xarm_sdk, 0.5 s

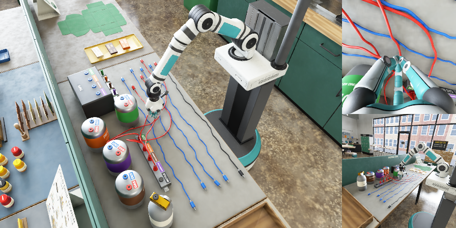R 622 -10 53, 0 0 -100, 59 81 -1, 1, tips 0 -8 148, 6 0 150, 2 9 150, -6 6 146, -13 -2 145. Base. Camera 1008 910 1285, -30 -56 -78, -88 47 0
arm.set_servo_cartesian([621.5, -10.0, 52.8, -179.7, 0.0, 144.1])
arm.set_gripper_position(7)
arm.move_thumb(0.0, -7.9, 147.6)
arm.move_index(5.7, -0.2, 149.7)
arm.move_middle(2.2, 9.1, 149.8)
arm.move_ring(-6.2, 6.1, 145.7)
arm.move_little(-12.6, -1.8, 145.1)
base.move(0.0, 0.0, 0.0)

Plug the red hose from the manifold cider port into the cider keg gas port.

arm.set_servo_cartesian([622.0, -10.2, 53.4, -179.8, -0.1, 144.2])
arm.set_gripper_position(4)
arm.move_thumb(0.0, -23.9, 146.6)
arm.move_index(14.7, -5.2, 146.7)
arm.move_middle(11.2, 16.1, 145.8)
arm.move_ring(-13.2, 18.1, 144.7)
arm.move_little(-23.6, -7.8, 144.1)
base.move(-0.1, -0.1, 0.0)
